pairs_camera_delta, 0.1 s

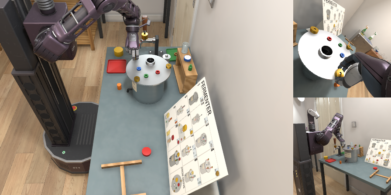R -54 -206 1197, -1 64 77, 1 77 -64, 19, tips 12 23 104, 20 54 105, 5 55 105, -8 36 47, -18 35 43. Base. Camera 1722, 1 -65 -76

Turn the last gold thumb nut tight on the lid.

position x=+0 y=-1 z=+0 rotation rx=+0.0 ry=-0.2 rz=-0.2 grip=-15 thumb thumb_x=+3 thumb_y=+16 thumb_z=-5 index index_x=-2 index_y=-10 index_z=-3 middle middle_x=+0 middle_y=-9 middle_z=-4 ring ring_x=+0 ring_y=+0 ring_z=+0 little little_x=+0 little_y=+0 little_z=+0
